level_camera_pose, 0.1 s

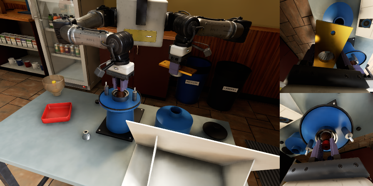R -58 335 568, 1 100 0, -89 0 46, 23. L 179 277 639, 0 100 0, -61 0 -79, 58. Camera 552, 3 54 84, 100 -6 0
R486584392501600500411500546023 L545569410500600500439500421058

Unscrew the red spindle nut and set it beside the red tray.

R485584392500600500400500499014 L545569410500600500439500421047
